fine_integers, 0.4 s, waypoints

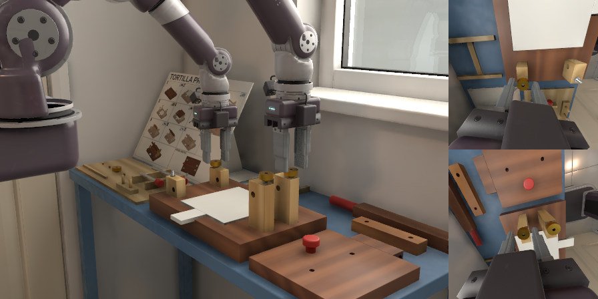R 520 -216 158, 0 0 -100, -100 5 0, 36. L 550 72 107, 0 0 -100, -97 24 0, 36. Base. Camera -123 -876 409, 58 78 -24, 80 -59 -1
51962,-21639,15839,-21605,22767,-17,3643,54986,7198,10686,-19317,24739,10,3606,0,0,0

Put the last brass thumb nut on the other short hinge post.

51324,-21647,17907,-26091,17468,96,3643,53725,11315,12064,-23963,20256,19,3606,-64,46,1
